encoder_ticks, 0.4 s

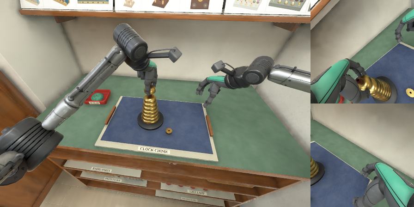R joints 98 72 -93 112 72 -51 53, 557 -232 145, 0 28 -96, 100 -1 0, 65, tips 15 7 125, 24 87 125, 6 87 125, -10 40 66, -21 39 59. L joints 69 15 -47 101 35 -98 40, 558 -7 205, 1 -1 -100, -97 26 -1, 39, tips 15 -17 124, 24 -70 126, 6 -72 124, -10 -42 56, -22 -42 50. Torso joints 245. Base. Camera 163 -5 484, 73 -4 -68, -5 -100 1
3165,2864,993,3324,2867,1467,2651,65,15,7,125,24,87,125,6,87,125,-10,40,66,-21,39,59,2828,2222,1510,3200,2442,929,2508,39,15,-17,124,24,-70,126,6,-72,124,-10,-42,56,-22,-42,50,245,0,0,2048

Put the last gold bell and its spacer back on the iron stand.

3164,2862,992,3321,2868,1468,2650,65,15,7,125,24,86,125,6,87,125,-10,40,65,-21,39,59,2801,2231,1498,3203,2426,955,2510,24,18,-46,117,22,-52,121,6,-62,121,-11,-42,56,-21,-42,51,245,0,0,2048
